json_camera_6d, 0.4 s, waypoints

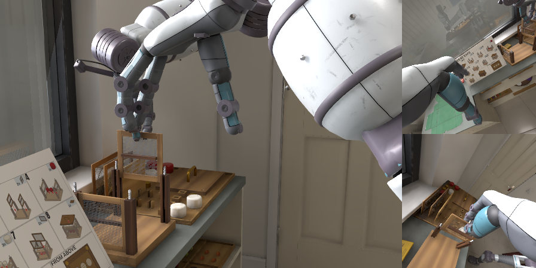R -159 -4 1276, 4 96 27, 35 -27 90, 0, tips 21 47 153, 33 66 155, 8 66 154. L -25 -21 677, 0 98 22, 94 8 -32, 119, tips 21 14 152, 30 -130 154, 6 -130 154. Base. Camera 543, 0 -97 -23
{"right": {"position": [-0.159, -0.004, 1.276], "rotation": [-0.934, -0.063, 0.350, 0.354, -0.268, 0.896], "gripper": 0.000, "thumb": [0.021, 0.047, 0.153], "index": [0.033, 0.066, 0.155], "middle": [0.008, 0.066, 0.154]}, "left": {"position": [-0.025, -0.021, 0.677], "rotation": [0.329, -0.206, 0.921, 0.944, 0.075, -0.321], "gripper": 0.119, "thumb": [0.021, 0.014, 0.152], "index": [0.030, -0.130, 0.154], "middle": [0.006, -0.130, 0.154]}, "base": [0.000, 0.000, 0.000]}

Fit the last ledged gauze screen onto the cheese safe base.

{"right": {"position": [-0.159, 0.052, 1.289], "rotation": [-0.938, -0.059, 0.342, 0.345, -0.270, 0.899], "gripper": 0.000, "thumb": [0.022, 0.059, 0.149], "index": [0.032, 0.058, 0.152], "middle": [0.008, 0.061, 0.152]}, "left": {"position": [-0.026, -0.021, 0.677], "rotation": [0.329, -0.206, 0.921, 0.944, 0.075, -0.321], "gripper": 0.119, "thumb": [0.021, 0.014, 0.152], "index": [0.030, -0.130, 0.154], "middle": [0.006, -0.130, 0.154]}, "base": [0.000, 0.000, 0.000]}
